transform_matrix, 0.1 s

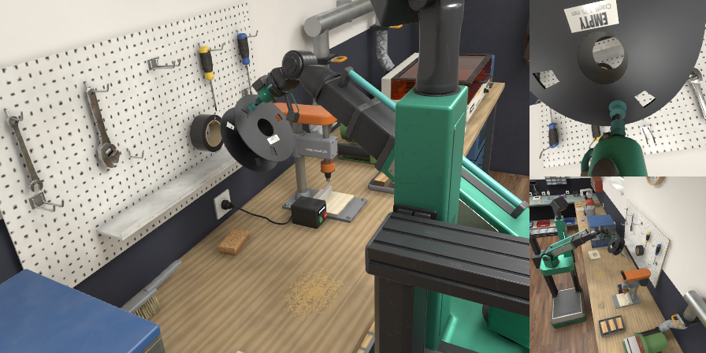R 214 701 501, 0 80 -61, -100 1 1, 0. Camera -778 -4 880, 74 51 -43, 53 -84 -10
matrix: -0.014 -1.000 0.000 0.214 -0.606 0.008 0.795 0.701 -0.795 0.011 -0.607 0.501; gripper: 0.000

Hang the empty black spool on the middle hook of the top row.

matrix: -0.008 -1.000 0.004 0.201 -0.481 0.007 0.877 0.719 -0.877 0.006 -0.481 0.554
